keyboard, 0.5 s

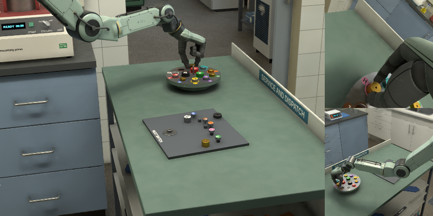R 100 693 2055, 5 100 3, 90 -5 44, 10, tips 20 35 149, 22 74 151, 8 54 76, -13 51 67. Base. Camera 1640, -1 39 92, 100 3 0

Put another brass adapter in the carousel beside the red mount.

> z7 thumb 0 -7 0 index -1 8 0 middle 0 0 1 ring 0 0 2
